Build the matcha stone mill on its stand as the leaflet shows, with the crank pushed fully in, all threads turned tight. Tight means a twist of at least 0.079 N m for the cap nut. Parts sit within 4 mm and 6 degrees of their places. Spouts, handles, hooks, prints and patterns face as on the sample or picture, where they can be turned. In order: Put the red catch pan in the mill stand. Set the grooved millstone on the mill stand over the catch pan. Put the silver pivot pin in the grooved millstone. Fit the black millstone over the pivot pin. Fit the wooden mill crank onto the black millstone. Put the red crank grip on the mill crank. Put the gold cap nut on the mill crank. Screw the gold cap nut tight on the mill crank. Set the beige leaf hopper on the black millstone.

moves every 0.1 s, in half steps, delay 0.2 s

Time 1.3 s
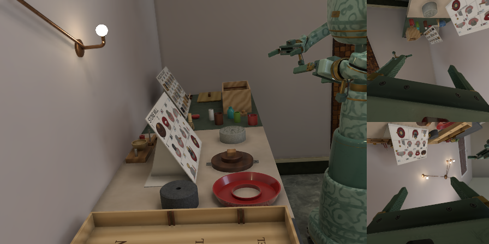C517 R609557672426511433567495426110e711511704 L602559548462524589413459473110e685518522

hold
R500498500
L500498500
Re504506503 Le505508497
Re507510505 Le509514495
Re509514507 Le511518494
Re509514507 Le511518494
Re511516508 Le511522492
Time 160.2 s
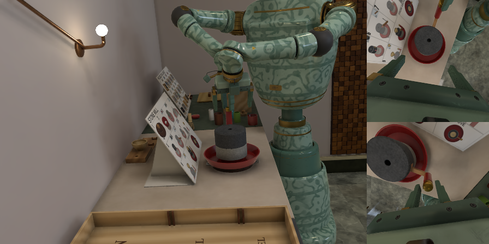C517 R538599609500600500448500585036e499502652 L536583557499591542600500502110e608532545

R500500500500392500500
R500498500499392498500
R501500502499392498500
R501500502500390500500
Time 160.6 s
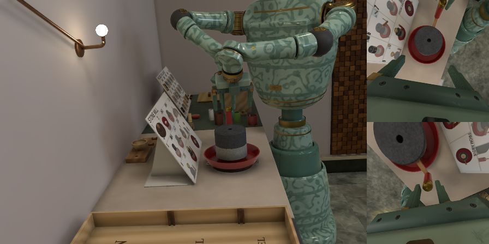C517 R538599609500600500406500534036e497506654 L536583557499591542600500502110e608532545

R501500502500392500500
R500498500500394500500
R500500500499394498500
R500500500499392498500
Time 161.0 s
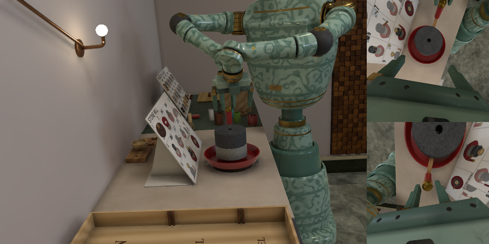C517 R538600609500600500409500458036e495510656 L536583557499591542600500502110e608532545

R501500502500390500500
R501498502498392501500
R500498500500392500500
R500500500500392500500
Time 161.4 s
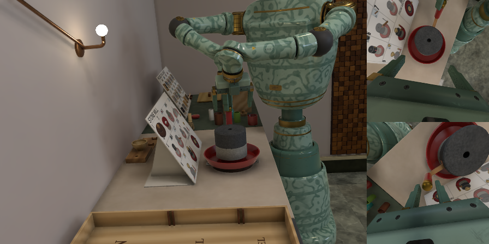C517 R538600609500600500466501406036e494514658 L536583557499591542600500502110e608532545

R500500500499392498500
R501500502499394498500
R501498502499392498500
R501500502500392500500
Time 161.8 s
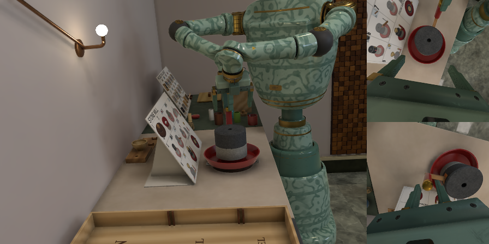C517 R538600609500600500542500409036e494517659 L536583557499591542600500502110e608532545

R500500500500392500500
R500500500500392500500
R500498500499394498500
R501498502499392498500e500510506
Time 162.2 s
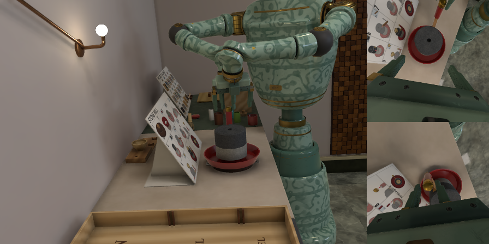C517 R538600609500600501594500465036e493521660 L536583557499591542600500502110e608532545

R501498502499392498500
R501500502500392500500
R501502502500400500500
R500500500500436500500
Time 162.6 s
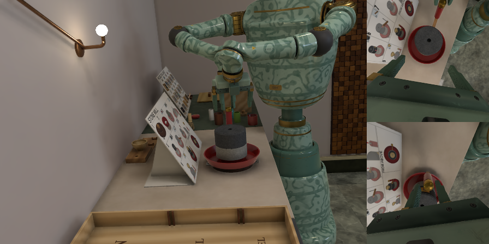C517 R538599609500600500591500541036e493524662 L536583557499591542600500502110e608532545

hold
R500498500500496500500
hold
hold
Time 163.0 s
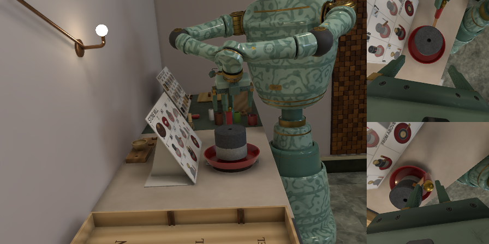C517 R538600609500600501562500578036e493526662 L536583557499591542600500502110e608532545

R501500502500502500485
hold
hold
hold
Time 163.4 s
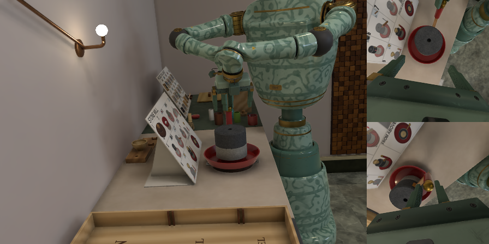C517 R538600609500600501562500578026e493526662 L536583557499591542600500502110e608532545

R500498500500506500495
R500498500500542500500
R500498500500582500500
R501498502500602500500
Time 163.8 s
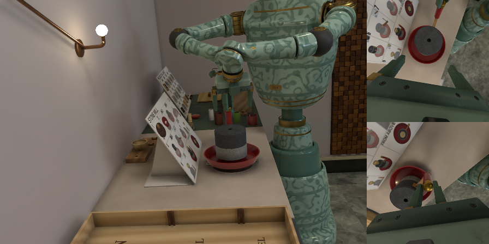C517 R538600609500600500566500575026e493526662 L536583557499591542600500502110e608532545

R500500500500606503500
R500498500500606503500
R500498500501606502500
R500498500500608500500
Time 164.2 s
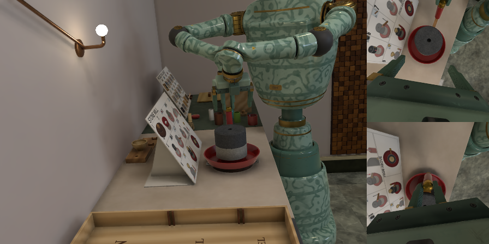C517 R538600609500600500599500514026e493523662 L536583557499591542600500502110e608532545

R500500500498608501500
R501500502500608503500
R498498501501600502500
R498498501501566502500
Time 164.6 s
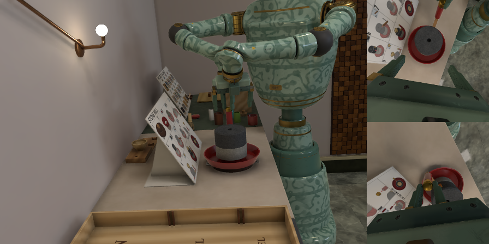C517 R538600609500600500581500441026e493520661 L536583557499591542600500502110e608532545

hold
R501500502500504500500
hold
hold
